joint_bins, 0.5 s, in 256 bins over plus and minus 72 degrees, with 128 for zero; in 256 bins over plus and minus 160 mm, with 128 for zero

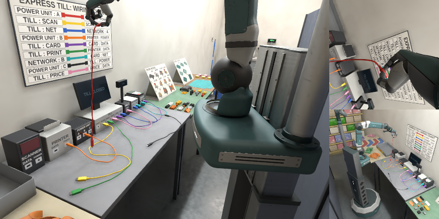R joints 27 -2 105 29 -34, 527 -250 1350, 8 -42 -90, 100 -1 9, 0, tips 19 35 106, 19 55 108, 7 46 62. Torso joints 751. Base. Camera 229 594 1343, 3 -93 -36, -100 -5 5

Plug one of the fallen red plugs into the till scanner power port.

128 128 128 128 128 0 128 128 128 128 128 128 128 128 128 128 145 126 105
